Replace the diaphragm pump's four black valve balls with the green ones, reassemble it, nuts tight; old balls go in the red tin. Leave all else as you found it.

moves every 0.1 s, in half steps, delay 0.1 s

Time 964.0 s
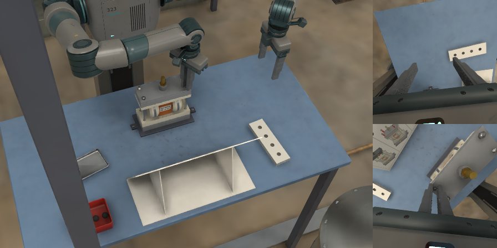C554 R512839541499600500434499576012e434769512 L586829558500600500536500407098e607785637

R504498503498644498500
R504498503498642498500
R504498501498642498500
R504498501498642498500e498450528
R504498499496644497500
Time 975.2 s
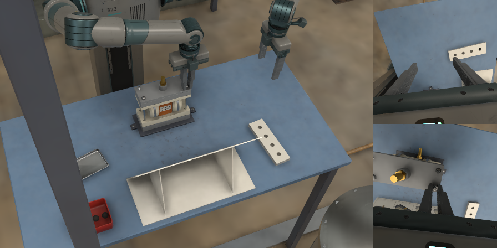C554 R513839541500600500592500540012e432753520 L586829558500600500536500407098e607785637

R500498502500538500500
R500498502500560500500
R500498502500576500500e507470523
R500498502500566500500
R500498502500544500500
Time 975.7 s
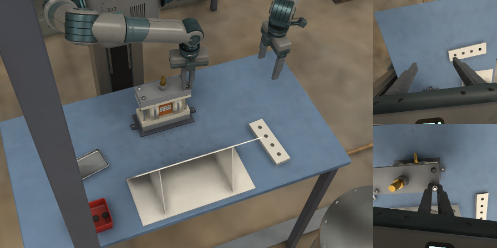C554 R513839541499600500599501511014e433750522 L586829558500600500536500407098e607785637

R500498502500522498500
hold
hold
hold
R500498502498502498510
R500498502498502498508
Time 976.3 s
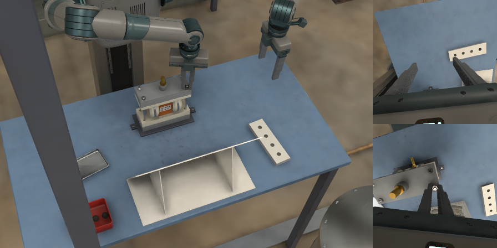C554 R513839541499600500600501498014e433748524 L586829558500600500536500407098e607785637

hold
R500498502500502500500
hold
hold
R498494502
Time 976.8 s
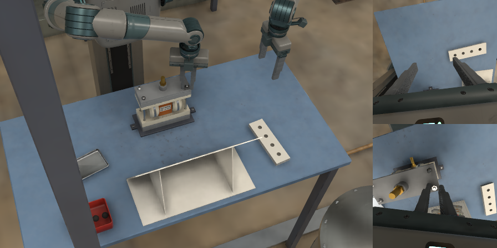C554 R513839541500600500600500497022e433748524 L586829558500600500536500407098e607785637

R498474502
R496446501
R492414499500502498500
R483396493500504500500
R455408475500512500500
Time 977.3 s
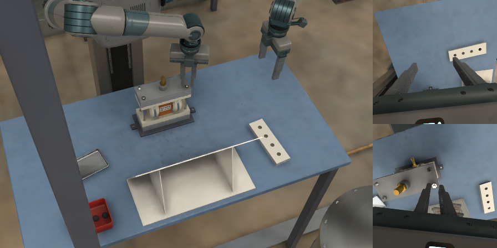C554 R513833541500600500600500496022e431745525 L586829558500600500536500407098e607785637

R424434455500520500503
R398464435500526500500
R383484425500528500500
R380494424500528500500
R379498426500528500500
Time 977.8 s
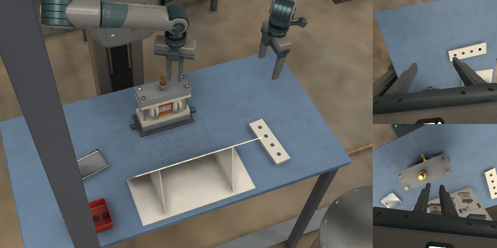C554 R499820532500600500599500484025e415739524 L586829558500600500536500407098e607785637

R381498426500528500500
R381500426500528502500e391508488
R381512426500528502500e396514489
R385528427500528502500e401522488
R391548432500528502500e408534483
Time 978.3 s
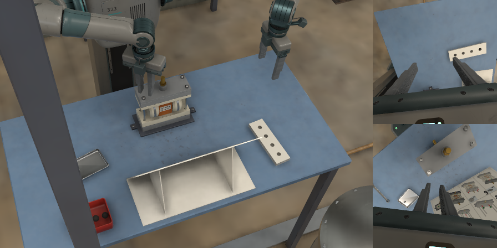C554 R475820516501600500593500464025e391741520 L586829558500600500536500407098e607785637

R396566435500528500500e416542482
R400578439500528500500
R403584442500528500500
R405586442500530502500
R407588444500528502500e430566478
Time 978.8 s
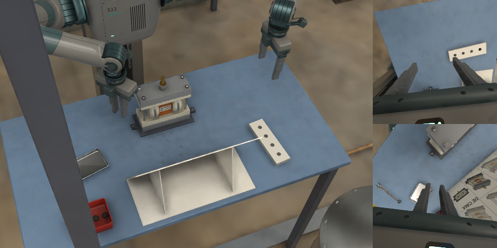C554 R455833503501600500584500447025e372749517 L586829558500600500536500407098e607785637

R407590442500528502500e429578476
R407590442498528500500e423594475
R407590442498528500500e424598479
R407590444498528500500
R411586445500528500500e434586493
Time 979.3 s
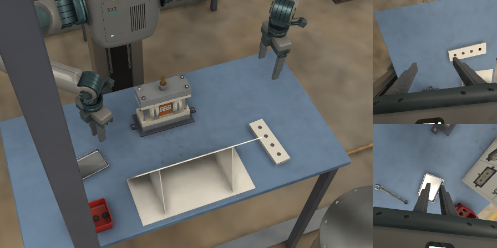C554 R435853489501600500571500429025e353768512 L586829558500600500536500407098e607785637

R415582447500526502500e440584495
R426572455500524502500
R437560463498520502500
R459538476
hold
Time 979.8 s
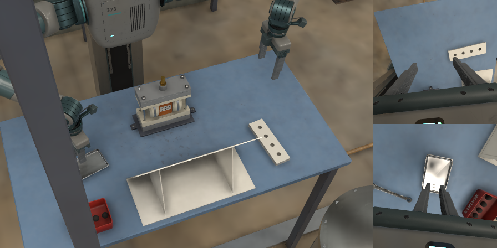C554 R420868480500600501559501419025e344780512 L586829558500600500536500407098e607785637

hold
hold
L500498502
hold
R498508502
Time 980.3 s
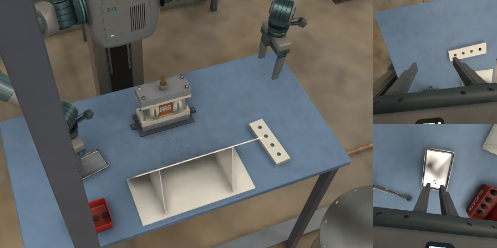C554 R418870478500600500556500417025e342782513 L586829558500600500536500407098e607785637

R496528501
R496548501
R498562500
R498562500e506540487
R500552502e504540488
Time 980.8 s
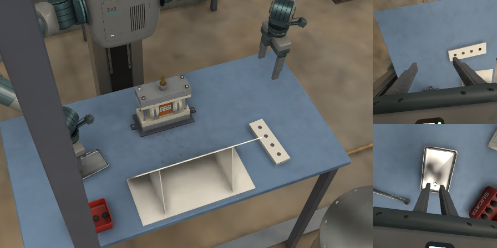C554 R417878478500600500556500417025e343784511 L586829558500600500536500407098e607785637

R498536502e503536490
hold
R498506502
hold
hold
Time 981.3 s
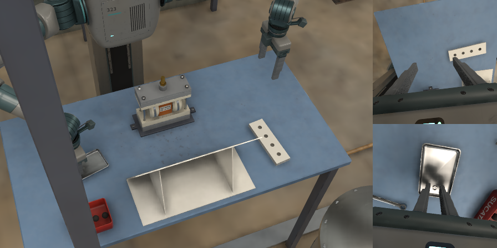C554 R417884478500600500557500417025e343790510 L586829558500600500536500407098e607785637

hold
R500500502500500500482
hold
hold
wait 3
R501476504500480500500
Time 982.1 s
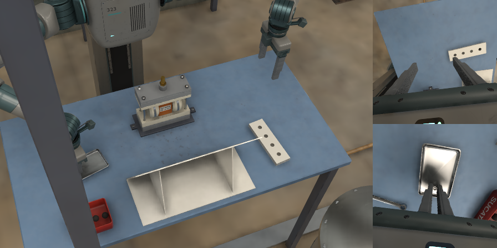C554 R417884478500600500557500417012e343790510 L586829558500600500536500407098e607785637

R505454509500456500500
R514438518500424498500
R524436530500400500500
R533442539502386500500e517476496
R538446544502380500500e523476493
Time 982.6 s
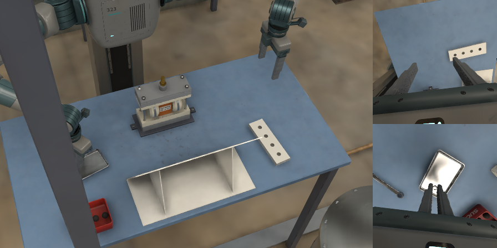C554 R420875481500600500585500448012e342788511 L586829558500600500536500407098e607785637

R540450546502380500500e523476493
R542452548500378500500e525482492
R541454550500378500500e525482492
R541456550502378500500e530482490
R541456550502378500500e530482490
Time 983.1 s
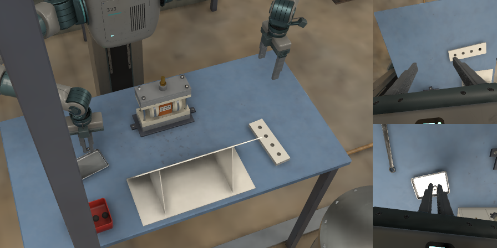C554 R428866490500600499595501530012e346783510 L586829558500600500536500407098e607785637

R542454548502378498500e532484490
R542454548502378498500e532484490
R541454550502378500500e536484489
R541456550500378500500e538484489
R541456550500378500500e540484490
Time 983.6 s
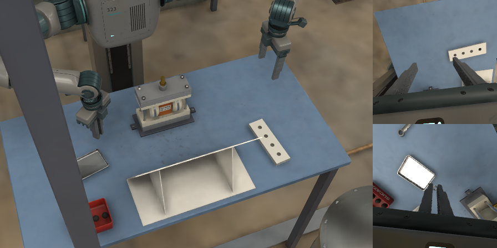C554 R437857500500600500539500592012e352779508 L586829558500600500536500407098e607785637

R541456550502378500500e540488488
R541454550502380500500e542486488
R541456550502380500500e544488488
R541456550502378500500e546488488
R542456548502378500500e548490489
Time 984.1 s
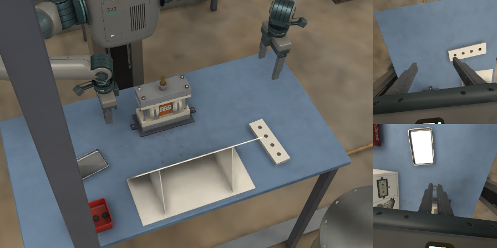C554 R446848510500600499456500590012e360776506 L586829558500600500536500407098e607785637

R542454548502378500500e550488489
R542456548502378498500e550492489
R541456550502378498500e552492489
R541458550500378500500e556496488
R541458552500378500500e560498488
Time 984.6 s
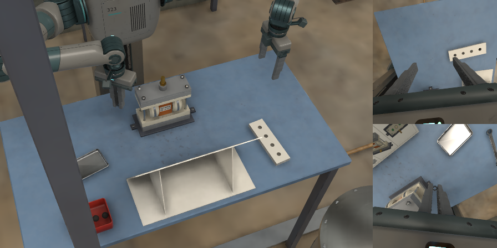C554 R454839520500600500403500525012e370773504 L586829558500600500536500407098e607785637

R541460552500378500500e564500489
R543460553502378500500e564502489
R543462553502380500500e568500492
R545466553502380500500e572502492
R545470553500380500500e574506492
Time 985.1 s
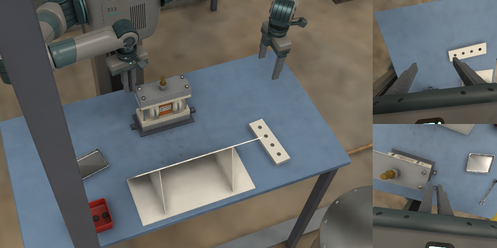C554 R463831530500600500418500443012e382772503 L586829558500600500536500407098e607785637

R543476553500388500500e574512492
R529482538500418500500e553510495
hold
hold
hold
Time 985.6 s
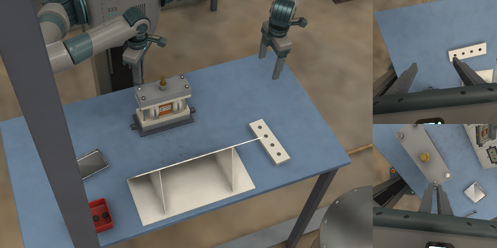C554 R471827538500600500465500406012e395773502 L586829558500600500536500407098e607785637

hold
hold
R498518502
R498536502
R496548501
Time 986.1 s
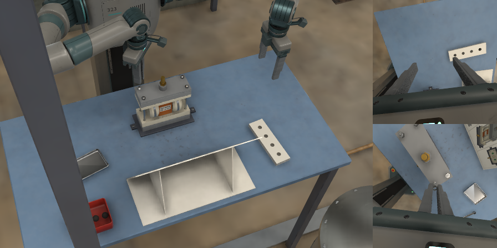C554 R471828538500600500466500406012e395773502 L586829558500600500536500407098e607785637

R496548499
R496536499
R498524502
R498516502
R498512502
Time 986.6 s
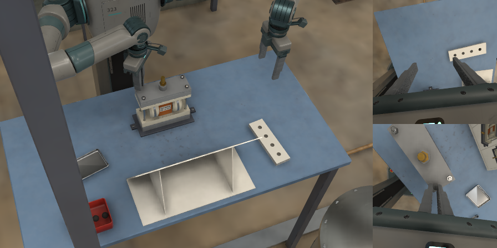C554 R470836537500600500465500406012e395779500 L586829558500600500536500407098e607785637

hold
R498504502500500498500
hold
hold
hold
R498502502500544498500e497486506
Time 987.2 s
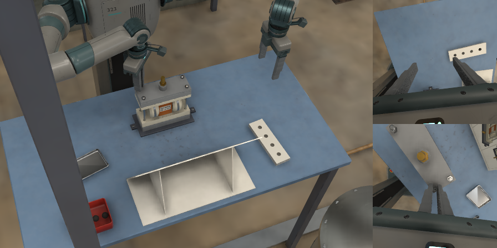C554 R470837538500600500465500406012e395780500 L586829558500600500536500407098e607785637

R498502502500590500500
R498502502500626500500e490460513
R498502502500640500500
R498502502498644500500
R498502502498646500500e492454517
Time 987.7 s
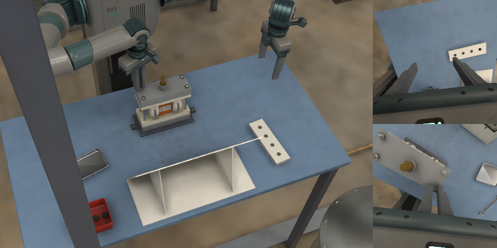C554 R470837538500600500421500439012e394774501 L586829558500600500536500407098e607785637

R498502502498646500500
R500502502500646498500e495452521
R500502502500644498500
R500502502500644498500
R500502502498644500500e497452524
